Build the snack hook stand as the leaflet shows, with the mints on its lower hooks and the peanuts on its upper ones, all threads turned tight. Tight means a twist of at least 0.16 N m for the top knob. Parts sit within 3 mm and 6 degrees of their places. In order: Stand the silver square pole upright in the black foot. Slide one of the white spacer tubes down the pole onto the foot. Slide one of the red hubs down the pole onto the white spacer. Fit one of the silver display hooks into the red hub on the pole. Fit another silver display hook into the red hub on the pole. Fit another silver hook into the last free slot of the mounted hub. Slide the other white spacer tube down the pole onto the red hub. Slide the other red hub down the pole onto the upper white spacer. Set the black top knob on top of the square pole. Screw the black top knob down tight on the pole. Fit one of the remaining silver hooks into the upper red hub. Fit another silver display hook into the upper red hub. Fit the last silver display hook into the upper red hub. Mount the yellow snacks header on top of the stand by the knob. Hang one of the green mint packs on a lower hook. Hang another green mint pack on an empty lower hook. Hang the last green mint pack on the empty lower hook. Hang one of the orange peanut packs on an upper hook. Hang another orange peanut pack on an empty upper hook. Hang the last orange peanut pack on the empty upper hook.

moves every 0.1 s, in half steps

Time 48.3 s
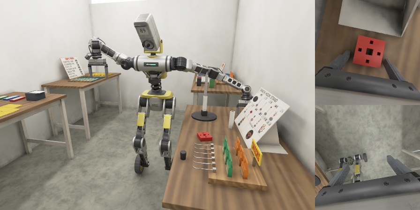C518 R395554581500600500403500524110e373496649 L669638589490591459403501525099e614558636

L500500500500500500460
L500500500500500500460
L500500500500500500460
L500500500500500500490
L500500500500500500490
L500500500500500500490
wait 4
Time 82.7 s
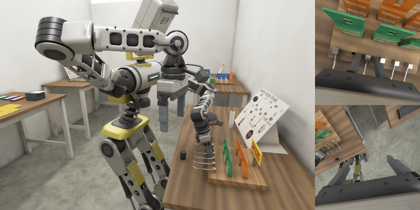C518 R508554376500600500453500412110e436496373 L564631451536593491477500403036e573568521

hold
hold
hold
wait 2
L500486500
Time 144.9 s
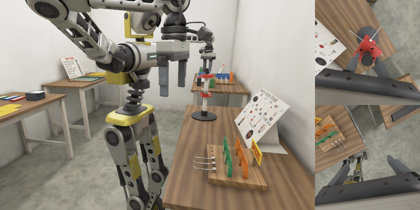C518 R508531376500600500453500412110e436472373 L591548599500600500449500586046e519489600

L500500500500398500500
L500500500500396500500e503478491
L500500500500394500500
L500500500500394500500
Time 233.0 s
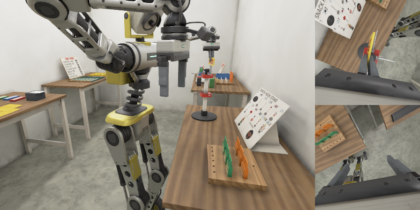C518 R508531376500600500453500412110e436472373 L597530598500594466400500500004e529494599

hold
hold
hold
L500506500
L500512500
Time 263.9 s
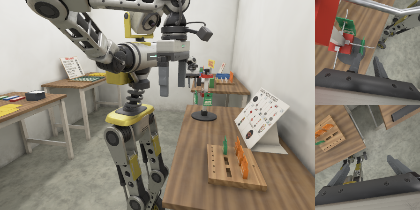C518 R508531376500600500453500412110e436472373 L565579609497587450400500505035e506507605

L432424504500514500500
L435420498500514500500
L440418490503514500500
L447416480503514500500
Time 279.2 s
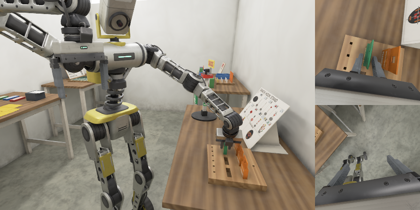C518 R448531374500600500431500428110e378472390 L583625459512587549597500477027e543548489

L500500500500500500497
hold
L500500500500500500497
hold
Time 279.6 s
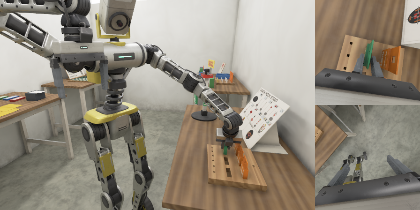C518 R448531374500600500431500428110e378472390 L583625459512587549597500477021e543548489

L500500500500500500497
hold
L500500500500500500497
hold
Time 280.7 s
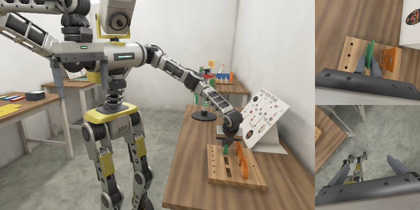C518 R448531374500600500431500428110e378472390 L583622458512587548597500477015e545547491

L500446503500502500500
L499456521500508500500
L496476544500516500500
L491488564501522501500
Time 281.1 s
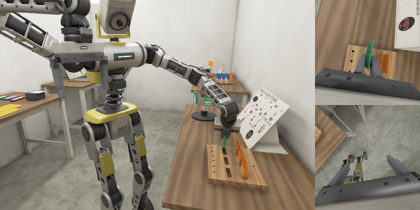C518 R448531374500600500431500428110e378472390 L582613465516587547595499468015e552543502

L490490574501526501500
L490488582500530500500
L487488588500534500500e517474609
L487488591501534501500
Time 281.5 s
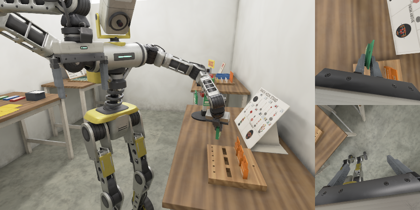C518 R448531374500600500431500428110e378472390 L580611483527587542585499447015e557540525

L486488589501534501500
L486488589501534501500
L487488588500532500500
L490490571500526500500
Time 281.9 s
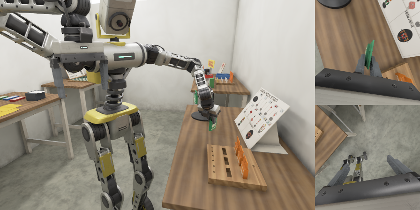C518 R448531374500600500431500428110e378472390 L577608503537586535569500428015e555533547

L494494550501520501500
L495498526501510501500
hold
hold
hold
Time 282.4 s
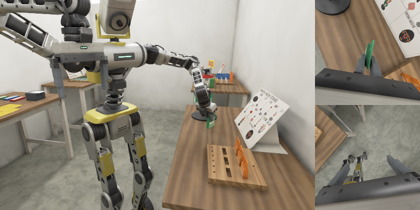C518 R448531374500600500431500428110e378472390 L576608507538587532564500423015e553529555

hold
B501500500
B510500500
B525500500
B540500501
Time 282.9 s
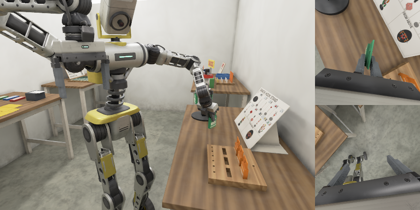C518 R451530371500600500431500428110e381472386 L579607504538586532564500423015e556529551

B547500501
L503500500 B546500501
B536500500
B519500500
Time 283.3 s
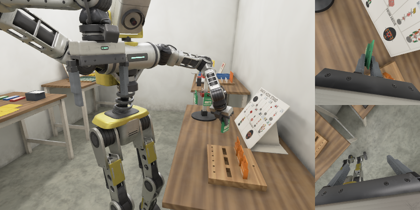C518 R466531357500600500431500428110e395472373 L594608491538587533565501424015e570529539

B504500504
B498500515
B498500530
R504502499 L501502501 B499500545
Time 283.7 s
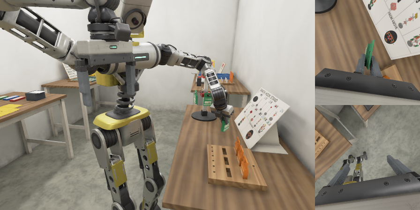C518 R469530357500600500433500425110e400472370 L593607495537586534567500426015e568529543

B500500556
R501498501 B501500565
L499500501 B501500570
B500500572
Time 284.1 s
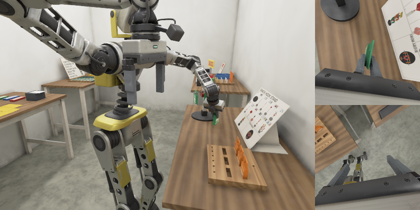C518 R494531362500600500450500413110e422472361 L587607522529587541581500441015e553529563

B500500570
R499500501 B500500565
B500500556
B500500545
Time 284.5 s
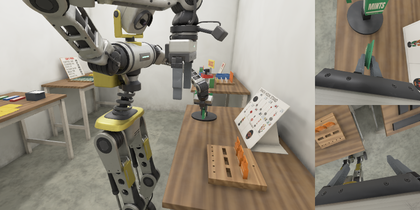C518 R515531371500600500468500405110e445472356 L575608547521587546591500458015e533529580

B500500532
R499500499 L501500499 B500500518
L503500497 B505500505
R497500497 B517500499
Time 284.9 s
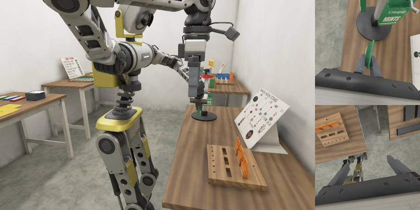C518 R522531375500600500474500403110e453472355 L570608554518587547593500464015e527529584

B531500499
L504502499 B539500500
B536500500
B524500500
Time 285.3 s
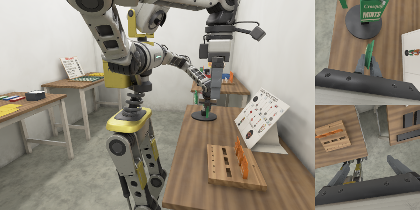C518 R536531371500600500474500403110e466472351 L585608549518587547593501463015e542529580

hold
hold
hold
hold
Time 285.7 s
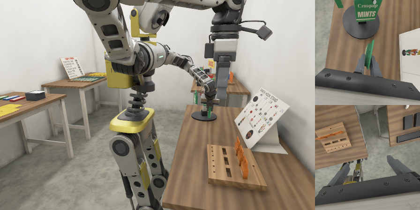C518 R538531370500600500474500403110e468472351 L587607549518586547593500464015e544529579

hold
hold
hold
L496478504500502500500
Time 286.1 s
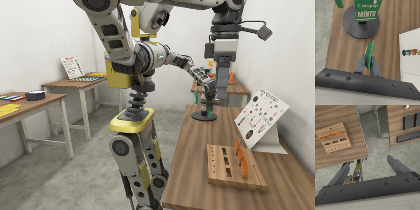C518 R538531370500600500474500403110e468472351 L587608549518587547593500464015e544529580

L490452510
L485424516499504501500
L479406522499506501500
L478398526499506501500
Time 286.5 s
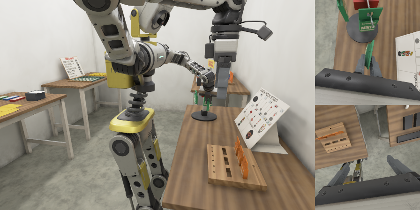C518 R538531370500600500474500403110e468472351 L584592552519587546592500461015e537522585

L478398526499506501500
L478400529499508501500
L479400533499510501500
L478402537499510501500
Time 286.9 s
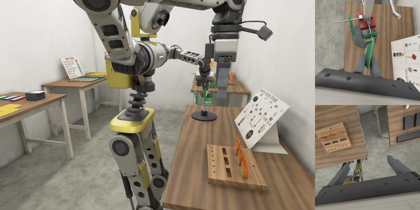C518 R538531370500600500474500403110e468472351 L579570559521588543589500455015e523513592

L478404540499510501500
L479406547499512501500e428486514
L480408553499514501500e428492508
L478414560499518501500
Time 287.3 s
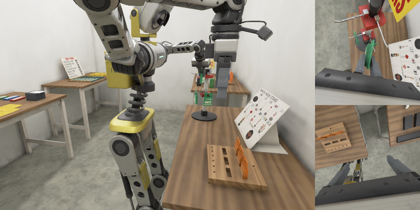C518 R538531370500600500474500403110e468472351 L574549569524589539585500447015e507509595

L478422565499520501500
L480432575499522501500
L481444582497522503500
L483460587497524503500e446508492
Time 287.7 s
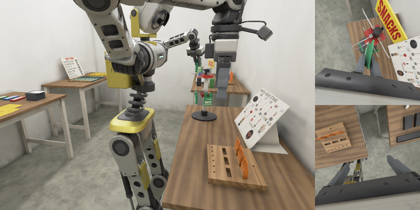C518 R538531370500600500474500403110e468472351 L570535582529590534576500436015e491508594

L486474589497526503500e455510492
L487488594499528504500e460506492
L489500595499528504500e470504493
L492514598499528504500e482510496
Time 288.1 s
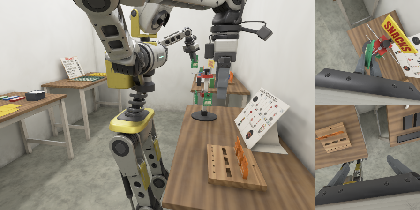C518 R538531370500600500474500403110e468473351 L567531602532591525562500422015e483510593

L496526596500530503500e493510499
L500542595500530503500e504508501
L506554589500530503500e513510504
L511566580500530503500
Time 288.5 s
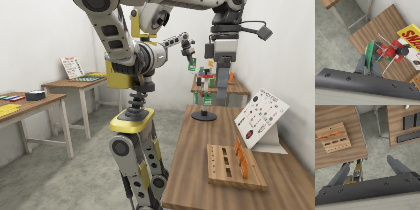C518 R538531370500600500474500403110e468473351 L566539625535593515541500409015e483512593

L518576570501530501500
L526586556501528499500
L535592542503526497500
L540596525503524494500
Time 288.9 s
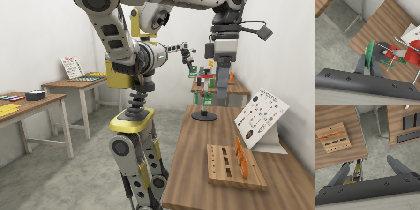C518 R538531370500600500474500403110e468472351 L571557638538592508521500402015e491515594

L544598512503522494500
L548598499501518493500
L552598487503516491500
L552594475501516490500
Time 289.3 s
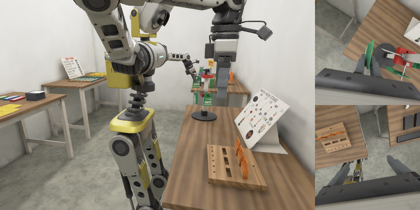C518 R538531370500600500474500403110e468472351 L581579639543590503507500400015e500519595

L550588468501514490500e541522498
L542570471500510492500
L531548480500506494500
L515524490
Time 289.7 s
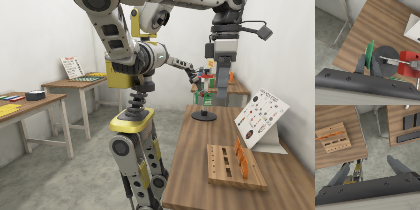C518 R538531370500600500474500403110e468472351 L590594634549587500500500400015e508522594

L504508496
hold
hold
hold
L496500490
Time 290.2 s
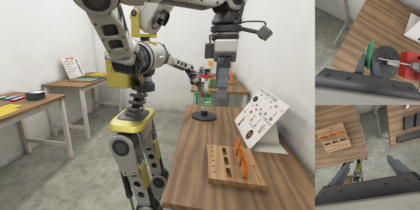C518 R538531370500600500474500403110e468472351 L590595633549587500499500400015e508522594

L493500482
L494500477
L498500476499502499500
L500500475
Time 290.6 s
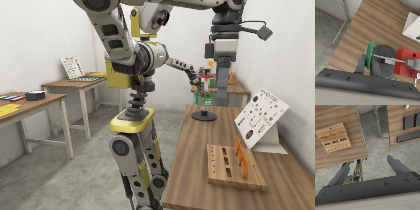C518 R538531370500600500474500403110e468472351 L589595630549587500499500400015e504522595

L498502473500500500500
L500504469
L501506465
L500504466
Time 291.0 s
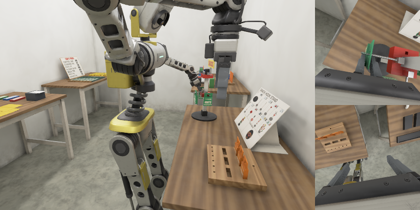C518 R538531370500600500474500403110e468472351 L589596622549587500499500400015e501521595

L500502469
L500502480
L500502492
L500500497
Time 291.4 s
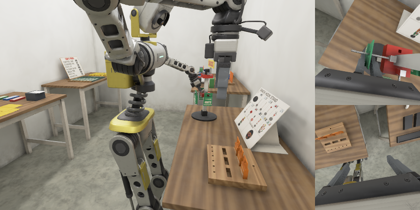C518 R538531370500600500474500403110e468472351 L589597618549587500499500400015e500520595

hold
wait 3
L500502500
L500504500
L500504500
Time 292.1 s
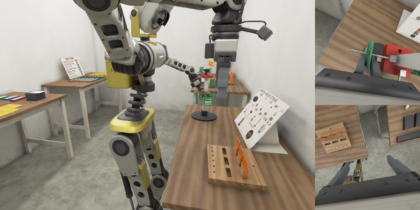C518 R538531370500600500474500403110e468472351 L589597618549587499499500400015e500520595

L500502500500500500521
hold
hold
hold
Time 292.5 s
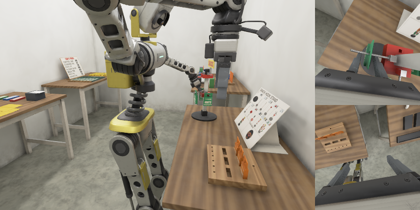C518 R538531370500600500474500403110e468472351 L589597618549587499499500400036e500520595

L500498500
L494488500
L486474500
L475458500
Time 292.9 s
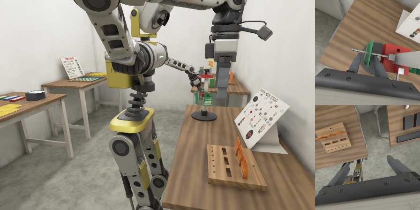C518 R538531370500600500474500403110e468472351 L588596618549587499499500400036e498520595

L469446503
L471436516500504503500
L472430532500510506500e480500497
L472422546502514507500
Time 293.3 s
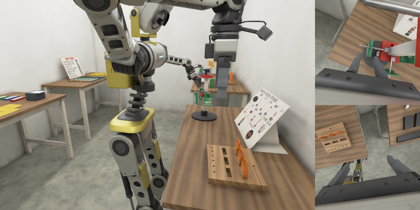C518 R538531370500600500474500403110e468472351 L581581621548588498496500400036e490519594

L472416548502518507500
L469410537502520507500
L466406523500522506500
L463406498500524503500
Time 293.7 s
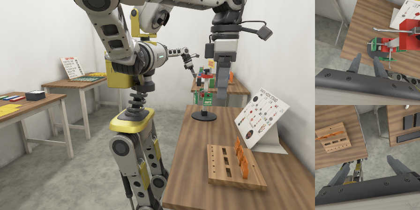C518 R538531370500600500474500403110e468472351 L574561629543590492481500402036e491516594

L463412469500526500500
L465428441499524499500
L469446417497522494500e456508491
L475464403497520492500e447518485
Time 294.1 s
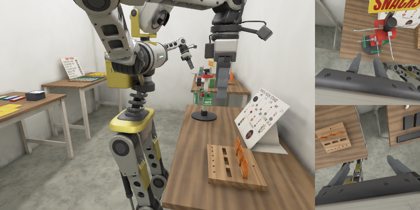C518 R538531370500600500474500403110e468472351 L567545618542589484463500407036e483515593

L480476394497518492500e453518485
L487490390494516492500
L491504388491514492500
L497516388491514492500
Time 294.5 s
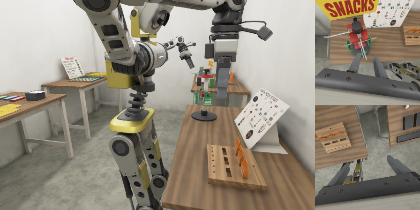C518 R538531370500600500474500403110e468472351 L563542595545586476452501412036e473519589

L501524390494514492500
L504534392494514494500e484522490
L508544397496516496500e491522494
L510554404497520497500e506514500
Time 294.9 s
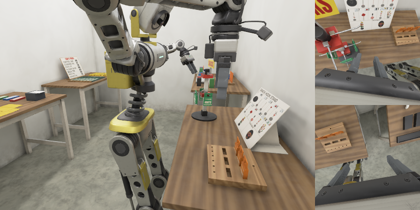C518 R538531370500600500474500403110e468472351 L564549572546583469443501418036e469523587

L510562409499522501500e516504507
L509568414503526506500e530496515
L506570422507526507500e541492518
L502558438507522507500
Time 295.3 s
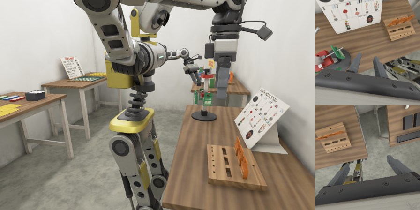C518 R538531370500600500474500403110e468472351 L566564553537585463429501430036e475523590

L498540456506518506500
L497522477
hold
hold
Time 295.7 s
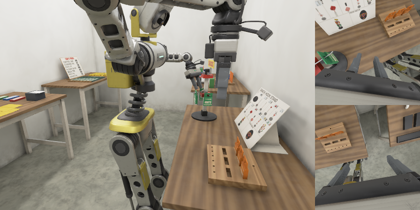C518 R538531370500600500474500403110e468472351 L565569547532587463423501436036e480521592

hold
L500500500
hold
B500500506
B500500513
B500500513
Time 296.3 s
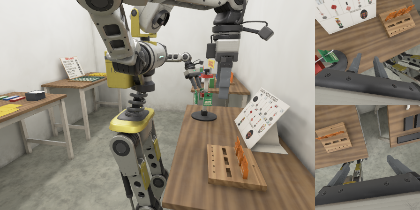C518 R540531371500600500476500403110e471472351 L564569549533587463425501434036e477521592

hold
hold
hold
hold
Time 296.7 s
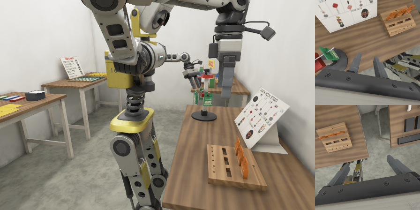C518 R541531372500600500477500403110e472472351 L563569550533587463425501433036e476521592

hold
R500502500 L500502500
R500512500e500512500 L500512500e500512500
R500528500e500528500 L500528500e500530500
R500542500e500540500 L500542500e500540500
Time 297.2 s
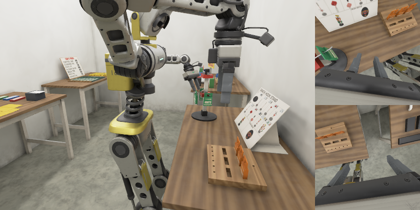C518 R541534372500600500477500403110e472475351 L563573550533587463425501433036e476524592

R500552500e501546499 L500552500e500540500
R500550500e501546499 L500550500e500540500
R500544500e500542500 L500544500e500542500
R500540500e500540500 L500540500e500542500
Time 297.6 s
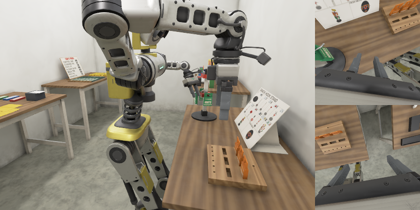C518 R541546372500600500477500403110e472485350 L563584550533587463425500433036e476533592

R500538500e500540500 L500538500e500540500
R500540500e500540500 L500540500e500540500
R500538500e500540500 L500538500e500540500
R500526500e499536501 L500526500e500542500
